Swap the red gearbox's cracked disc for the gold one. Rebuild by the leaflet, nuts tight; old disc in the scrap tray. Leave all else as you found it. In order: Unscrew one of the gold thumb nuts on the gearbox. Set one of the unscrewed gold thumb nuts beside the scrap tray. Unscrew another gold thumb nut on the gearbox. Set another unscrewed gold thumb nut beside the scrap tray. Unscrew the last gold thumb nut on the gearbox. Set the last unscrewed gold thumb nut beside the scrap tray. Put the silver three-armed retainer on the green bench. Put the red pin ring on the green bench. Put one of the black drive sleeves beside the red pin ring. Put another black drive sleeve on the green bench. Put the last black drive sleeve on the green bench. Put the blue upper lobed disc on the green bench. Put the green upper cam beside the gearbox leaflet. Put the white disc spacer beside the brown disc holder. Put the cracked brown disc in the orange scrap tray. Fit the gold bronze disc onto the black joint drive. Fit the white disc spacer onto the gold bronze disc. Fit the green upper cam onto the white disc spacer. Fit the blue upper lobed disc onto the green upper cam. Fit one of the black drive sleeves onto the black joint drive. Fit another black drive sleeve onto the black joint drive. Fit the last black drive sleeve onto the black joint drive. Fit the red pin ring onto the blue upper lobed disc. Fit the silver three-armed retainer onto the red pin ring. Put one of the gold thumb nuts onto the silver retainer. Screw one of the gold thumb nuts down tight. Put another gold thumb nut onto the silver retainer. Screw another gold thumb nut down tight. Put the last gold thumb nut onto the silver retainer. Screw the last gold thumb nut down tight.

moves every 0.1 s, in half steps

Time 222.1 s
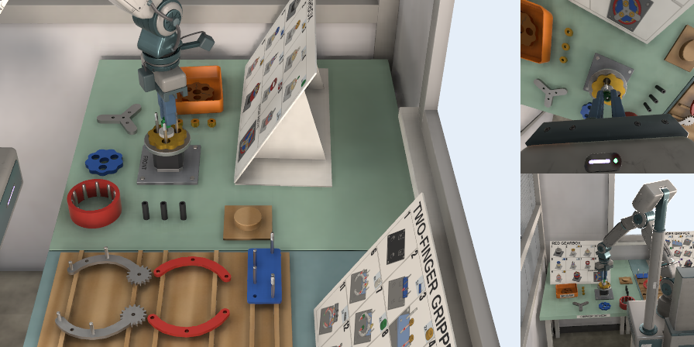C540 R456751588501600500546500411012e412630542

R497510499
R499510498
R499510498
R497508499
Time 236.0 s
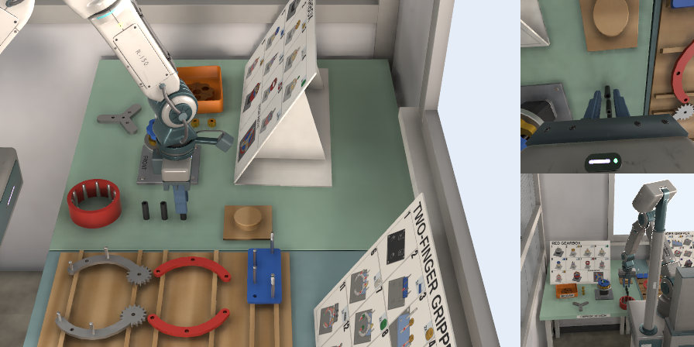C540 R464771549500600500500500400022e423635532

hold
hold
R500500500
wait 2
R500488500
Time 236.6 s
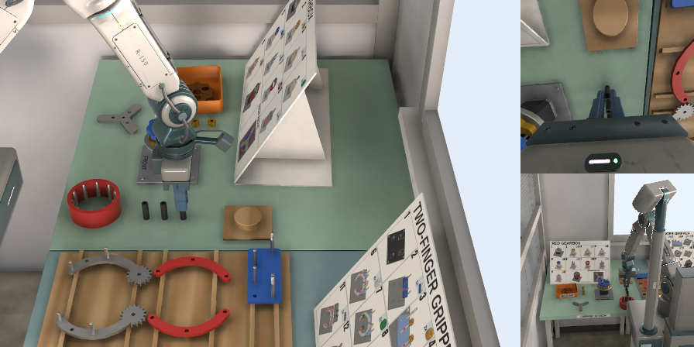C540 R464770549500600499500499400011e423635532

R499472503500496500500
R497450511500478500500
R493430520500458500500
R489420538500444500500
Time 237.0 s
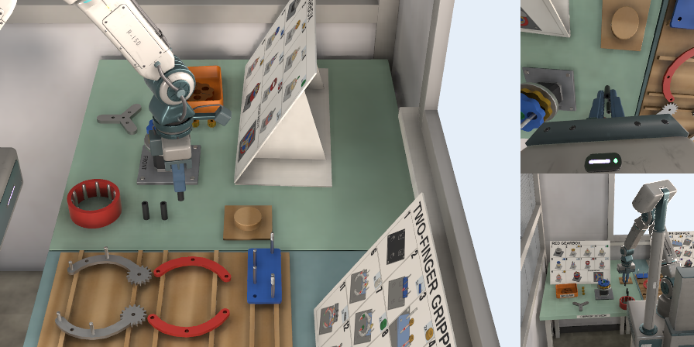C540 R463758552500600500521500402011e418629529

R485420552500436500500
R482426562498432501500
R480430568498432501500
R480438575500432500500
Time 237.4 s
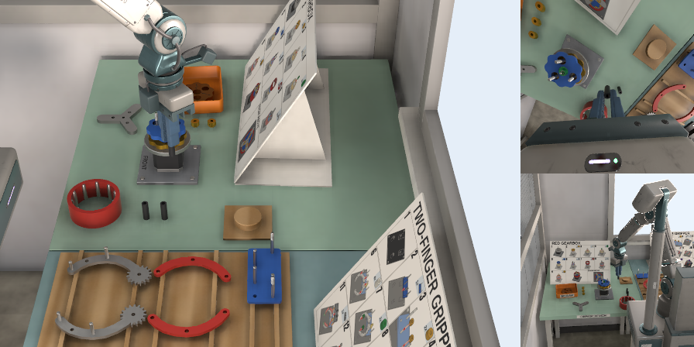C540 R459743566500600499566499425011e409623527

R480446580500434500500
R479464573498444501500
R482482562498456501500
R489502542501474502500
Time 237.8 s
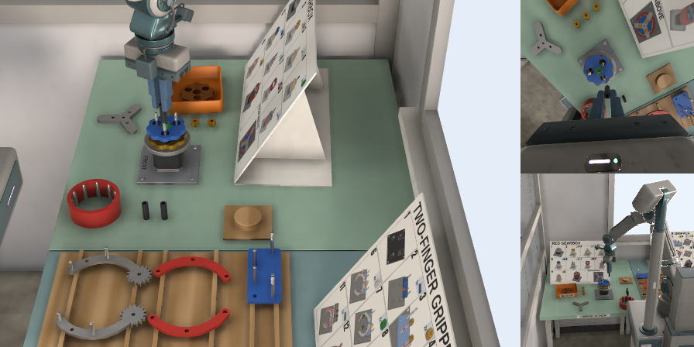C540 R455736581500600499589499455011e407623530

R495514521
R498512508
hold
hold
hold
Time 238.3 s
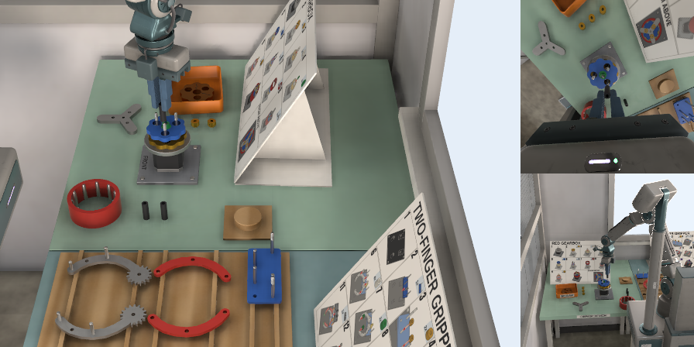C540 R455738582500600499590500456011e409624531

R501502497
R501506497
R501510497
R502512499
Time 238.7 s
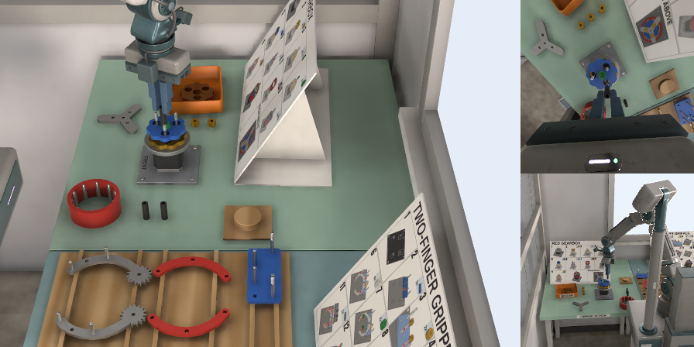C540 R455740582500600500590500456011e409624531

R500512500
R499512498
R499510498
R501510497
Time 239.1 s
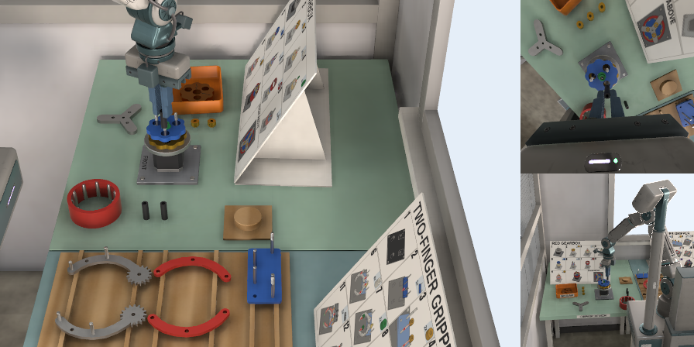C540 R455742582500600500590500456011e410625532

R502512499
R500512500500500500500
R500510500
R499510498
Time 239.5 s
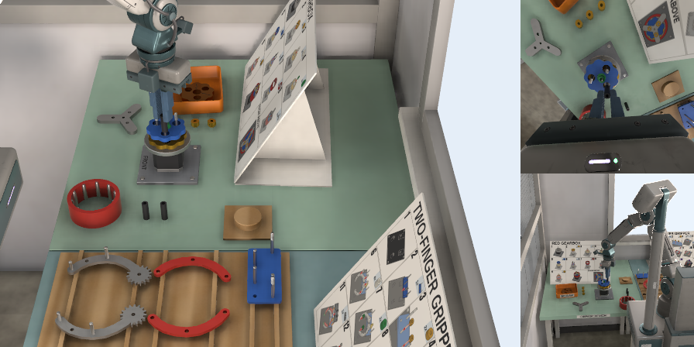C540 R455744582500600500590500456011e412626533

R501510497
R502512499
R499512498
R499510498
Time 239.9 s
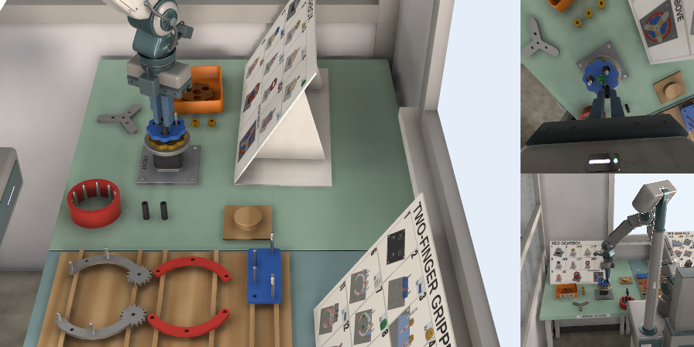C540 R455747582500600500590500456011e413627533

R500510500
R500510500
R500510500
R499510498
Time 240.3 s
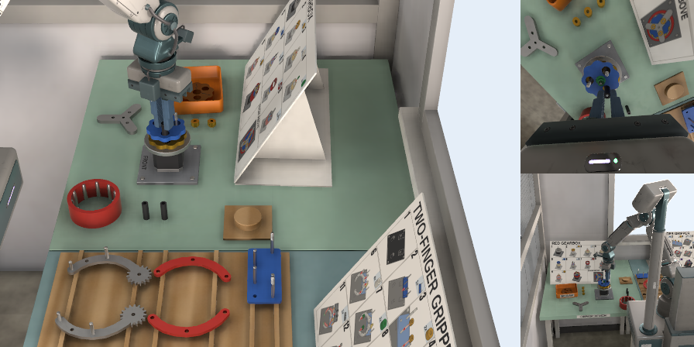C540 R455749582500600500590500456011e414628534

R499510498
R500510500
R499510498
R499510498
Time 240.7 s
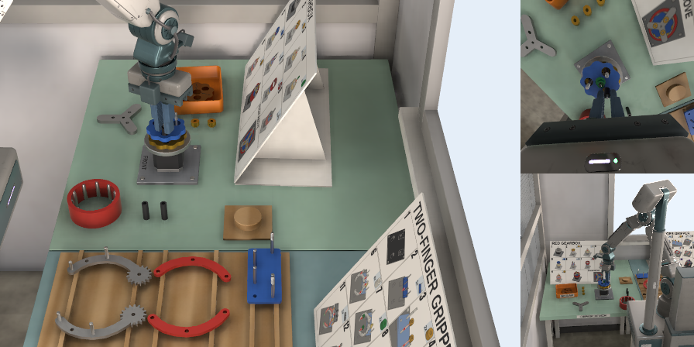C540 R455751582500600500590500456011e415629535

R499510498
R500510500
R499508498
hold
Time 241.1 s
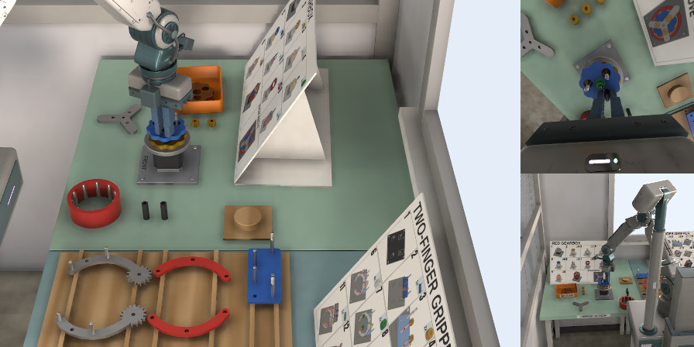C540 R455753582500600500590500456011e416630536

hold
R501500497500500500512
hold
hold
R500500500
